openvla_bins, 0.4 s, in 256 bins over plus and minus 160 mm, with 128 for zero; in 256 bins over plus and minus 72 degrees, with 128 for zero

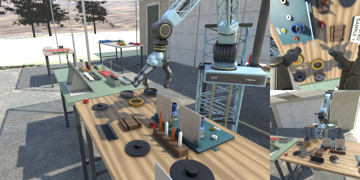R 115 -27 972, -5 95 31, -96 4 -27, 84, tips 0 -54 176, 30 124 157, 0 53 178, -30 122 159. Base. Camera 1362, -3 -94 -33

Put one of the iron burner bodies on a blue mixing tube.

88 103 202 129 136 130 197 128 119 128 128 128 128 128 138 128 128 128 128 128 128 128
